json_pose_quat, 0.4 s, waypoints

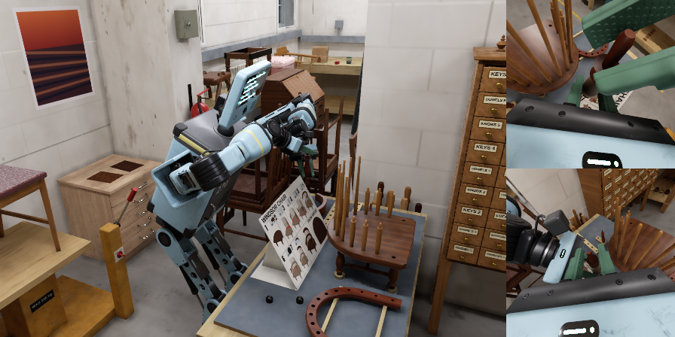R 468 4 1217, 50 70 -52, 81 -58 0, 26. L 470 -4 1122, 43 -63 -65, -83 -56 0, 26. Base. Camera 890 -1379 1755, -40 83 -39, 91 42 -2
{"right": {"position": [0.468, 0.004, 1.217], "rotation": [0.226, -0.775, -0.396, -0.438], "gripper": 0.026}, "left": {"position": [0.470, -0.004, 1.122], "rotation": [0.195, 0.802, -0.426, 0.371], "gripper": 0.026}, "base": [0.000, 0.000, 0.000]}

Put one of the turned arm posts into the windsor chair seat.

{"right": {"position": [0.468, 0.005, 1.217], "rotation": [0.226, -0.774, -0.396, -0.439], "gripper": 0.000}, "left": {"position": [0.470, -0.005, 1.123], "gripper": 0.000}}
